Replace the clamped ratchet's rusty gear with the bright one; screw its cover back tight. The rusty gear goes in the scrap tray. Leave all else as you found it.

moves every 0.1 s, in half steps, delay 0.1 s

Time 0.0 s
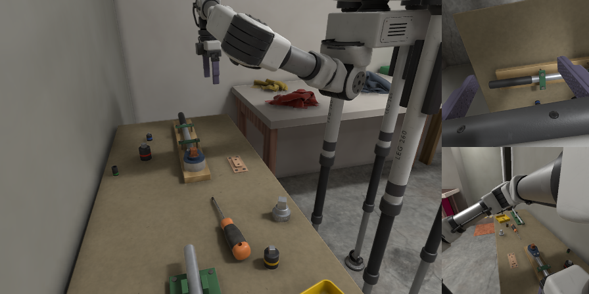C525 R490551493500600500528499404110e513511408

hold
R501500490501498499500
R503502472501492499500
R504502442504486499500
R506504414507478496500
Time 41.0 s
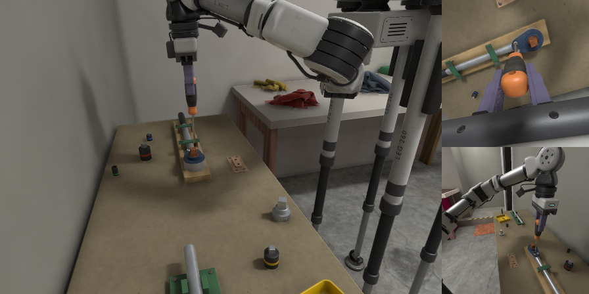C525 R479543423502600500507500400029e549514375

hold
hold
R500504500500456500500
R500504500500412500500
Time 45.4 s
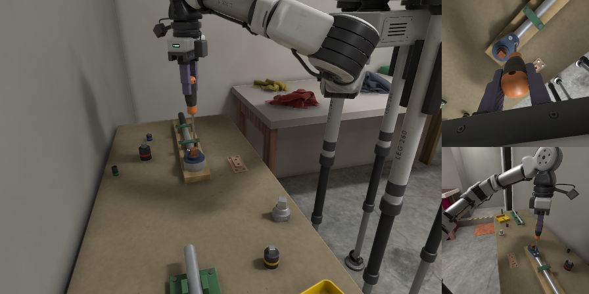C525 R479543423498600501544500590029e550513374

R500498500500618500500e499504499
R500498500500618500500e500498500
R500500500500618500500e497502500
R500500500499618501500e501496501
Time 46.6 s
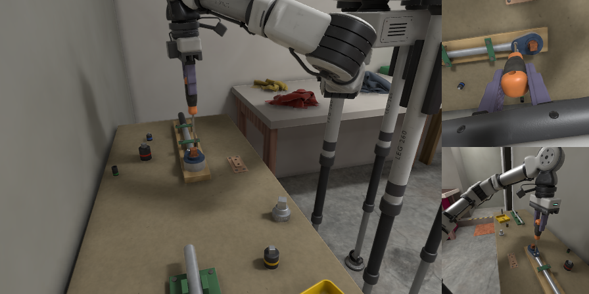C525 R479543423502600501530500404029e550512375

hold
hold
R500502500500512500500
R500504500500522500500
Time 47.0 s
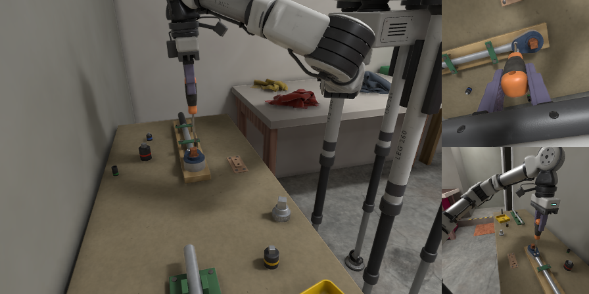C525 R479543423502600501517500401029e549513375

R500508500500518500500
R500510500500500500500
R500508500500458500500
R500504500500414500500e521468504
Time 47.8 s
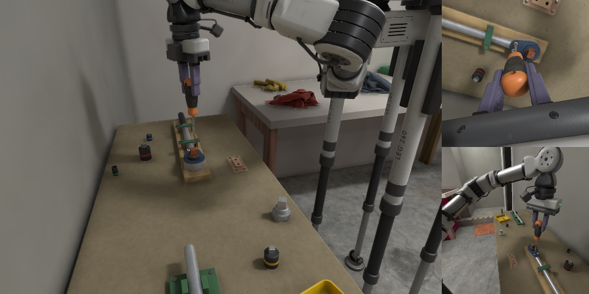C525 R479544423501600501576500435029e553507376

R499504499500384500500e503502497
R499504499501384499500e503502497
R499504499500384500500e503504497
R500504500500384500500e507494501
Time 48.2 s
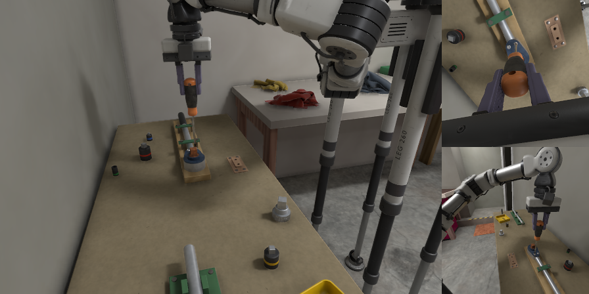C525 R479544423500600502599500510029e554505376

R499504499500384500500e503500500
R499504499500384500500e503498500
R499504499500386500500e500502497
R499504499500386500500e499504499
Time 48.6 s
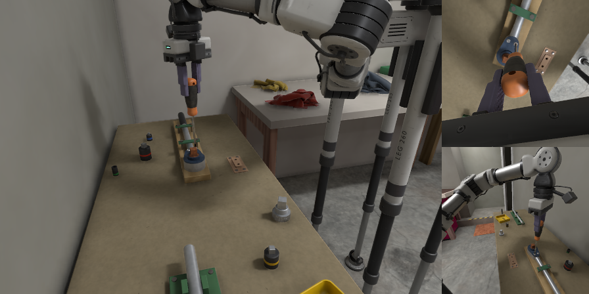C525 R479544423499600501561500579029e555505376

R499504499500384500500e500500500
R500504500500384500500e497504500
R500504500500384500500e500500500
R500504500500384500500e497502500
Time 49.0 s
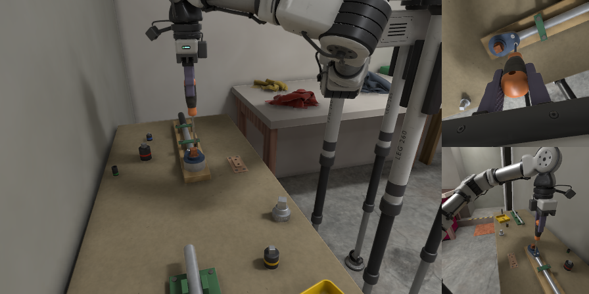C525 R479544423498600500486500599029e555505376

R499504499500384500500e500494503
R500504500500384500500e499498501
R500504500500384500500e494504500
R500504500500384500500e496500501
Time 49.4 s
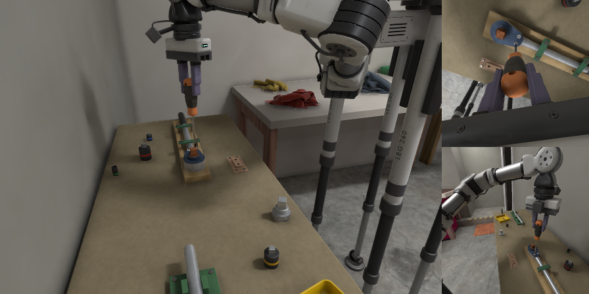C525 R479544423499600498418500558029e554504377

R499504499500384500500e499498501
R500504500500392500500e499498501
R500504500500430500500
R500504500500470500500
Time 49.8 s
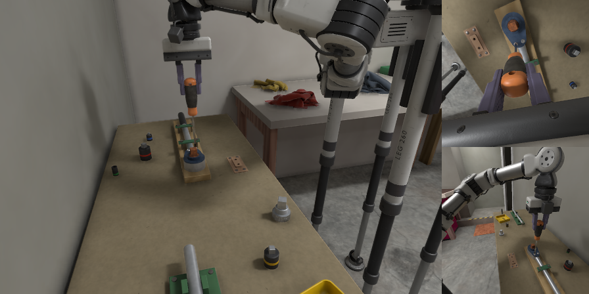C525 R479544423501600498401500485029e554504377

hold
hold
R499498499500516500500
R499492499500536500500
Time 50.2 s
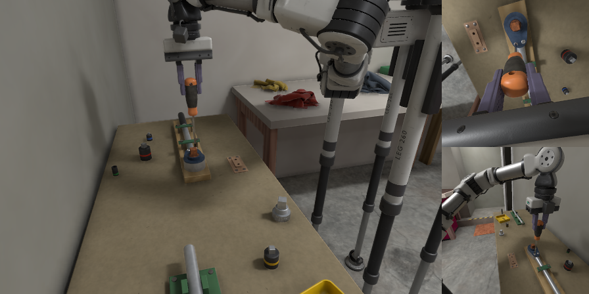C525 R479544423501600498402500480029e554503377

R499490499500570500500
R500494500500598500500
R500500500500614500500e479548487
R499500501500616500500e486532492
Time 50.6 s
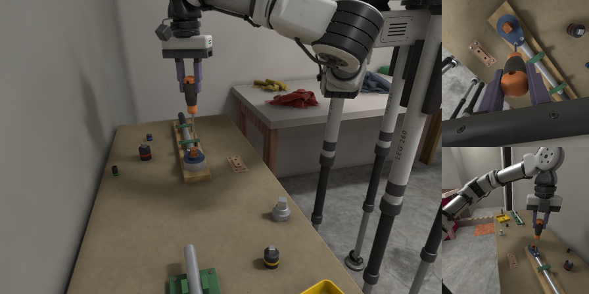C525 R479543423500600498406500534029e552508376

R499500501499618501500e496514496
R500498500499618501500e501502499
R500500500500618500500e503506497
R500500500500616500500e506496500
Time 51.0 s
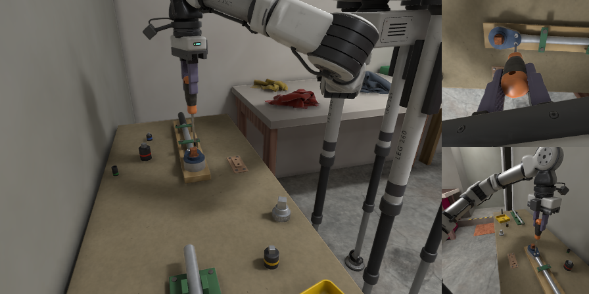C525 R479543423498600499463500593029e550512375

R500500500500618500500e500504497
R501498501499618501500e501500499
R499500501500618500500e497508497
R500500500500618500500e499500501
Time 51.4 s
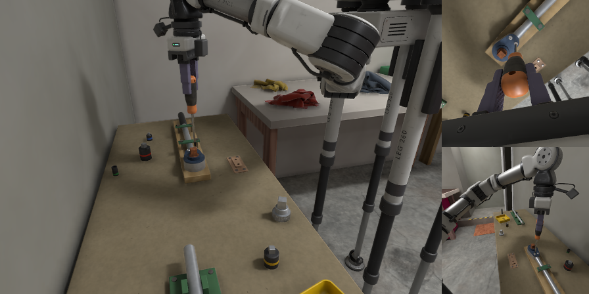C525 R479543423498600500544501590029e551513374

R500500500500618500500e500502500
R501500501500618500500e503496500
R501500501500618500500e497502500
R500500500500618500500e499498501
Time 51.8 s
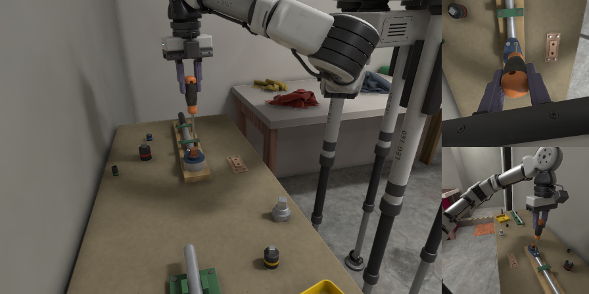C525 R479543424500600502596500528029e550513374

R500500500499618501500e500496503
R500500500499618501500e499498501
R501500499500618500500e500492503
R501500499500618500500e496500501
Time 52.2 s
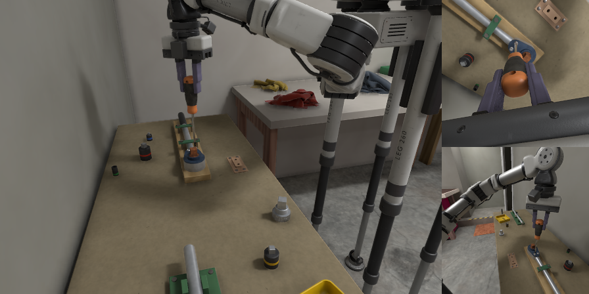C525 R479543424501600502585500447029e550513375

R500500500500618500500e497496503
R500500500499610501500e493504501
R500498500499570501500
R500498500500528500500
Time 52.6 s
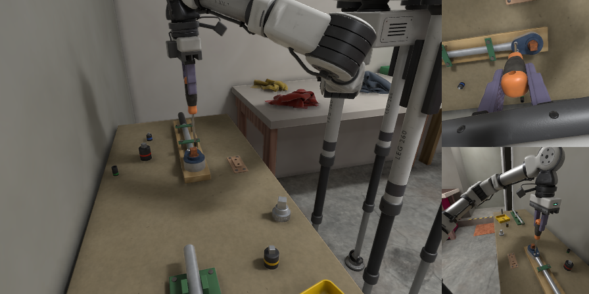C525 R479543423502600501530500404029e549512375

R500500500
hold
R500500500500502500500
R503502500500512500500
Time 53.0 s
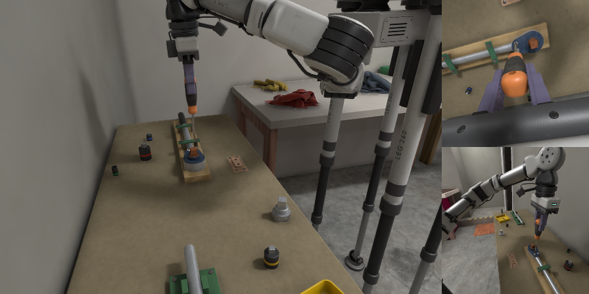C525 R479543423502600501517500402029e549513375

R503504500500522500500e506494500
R500508500500518500500
R500508500500500500500
R500508500500456500500
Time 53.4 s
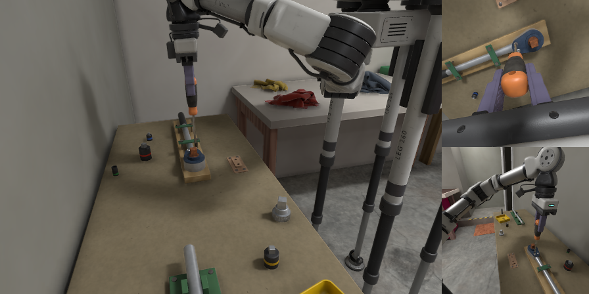C525 R479543423502600501507500400029e549513375

R500504500501414499500
R500504500501390499500e524456510
R499504501501386499500
R500504503500384500500e516474507
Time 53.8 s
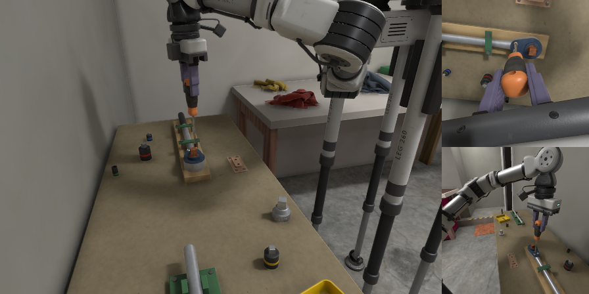C525 R479544423501600502561501421029e553508375

R499504501500384500500e503500500
R499504501501384499500e504500499
R499504499501386499500e504500499
R500504500501386499500e503504497
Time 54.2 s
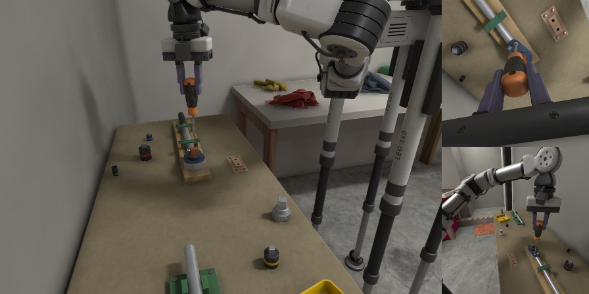C525 R479544424500600502599500490029e555504376

R499504499501384499500e503502497
R499504499501384499500e500504497
R500504500500384500500e501502499
R500504500500386500500e500506497
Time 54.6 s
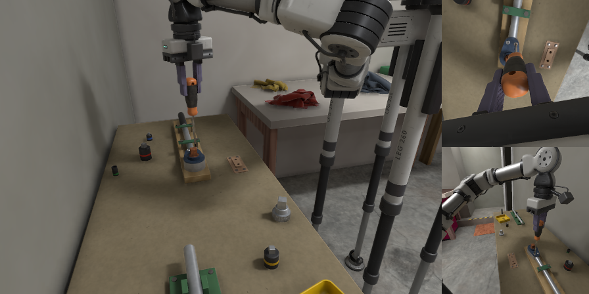C525 R479544423499600501576500565029e555504376

R500504500500384500500e499504499
R499504499500384500500e500500500
R500504500500384500500e496504499
R500504500500386500500e500494503
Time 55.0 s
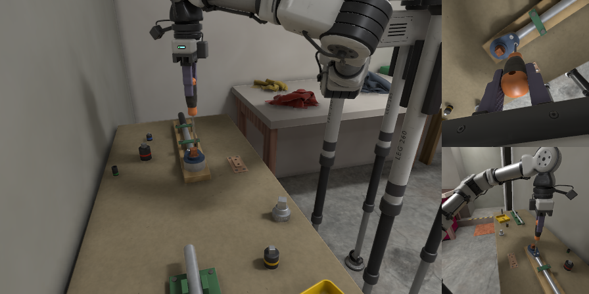C525 R479544423498600500505500600029e555505376

R500504500501386499500e499498501
R499504499501384499500e499498501
R500504500500384500500e494504500
R500504500500384500500e494506500
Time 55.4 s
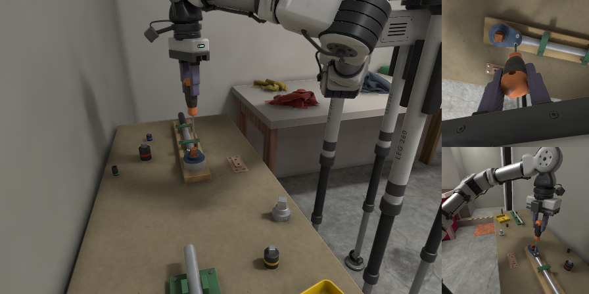C525 R479544423499600499431500573029e555504377

R500504500500386500500e499500501
R500504500501386499500e499498501
R500504500501392499500e499498501
R500504500501428499500
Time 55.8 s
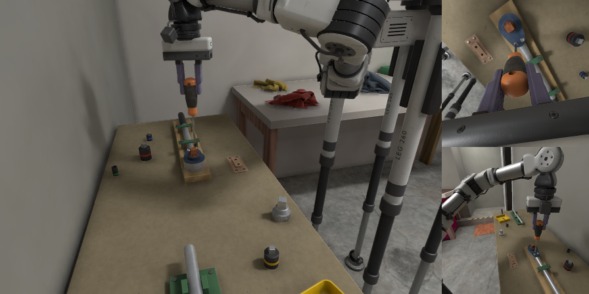C525 R479544423500600498400500501029e554504377

hold
hold
hold
R500496500500514500500
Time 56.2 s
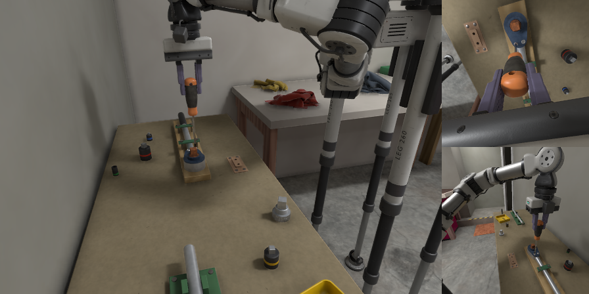C525 R479544423501600498402500480029e554503377

R500492500500536500500
R497490500500570500500
R496496499500598500500e477542489
R496500499500614500500
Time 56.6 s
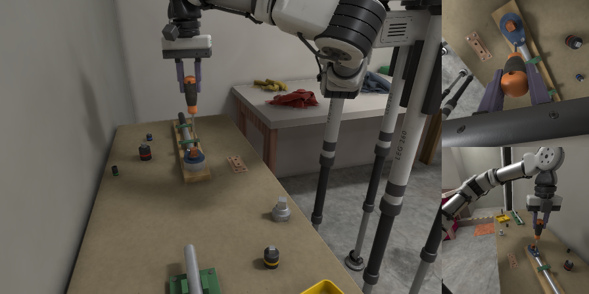C525 R479543423500600498400500505029e553505377

R496500499500616500500e486530492
R494498500499618501500e491514497
R494500500499618501500e499504499
R496502499499618501500e499506499
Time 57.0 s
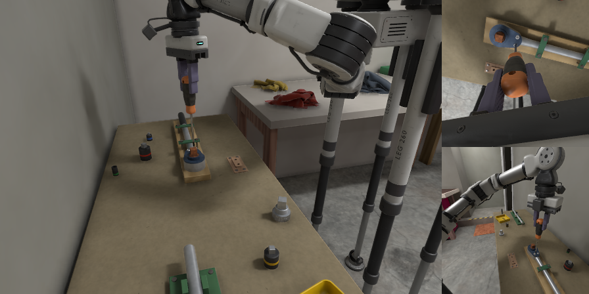C525 R478542423499600499436500577029e550512375

R496500499500618500500e501500499
R497498500500618500500e497504500
R497500500500618500500e499500501
R496500499500618500500e497504500
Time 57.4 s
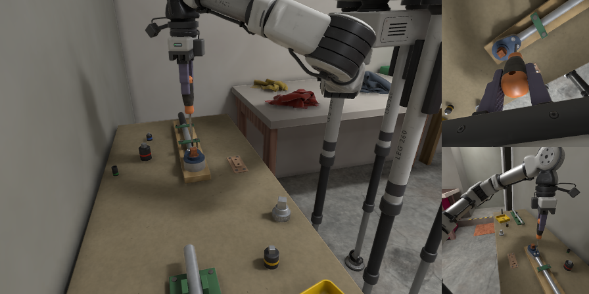C525 R477542423498600500524500597029e549513375

R496500499500616500500e500492503
R494500500499616501500e496502501
R496500499499618501500e497496503
R497500500500620500500e493506501
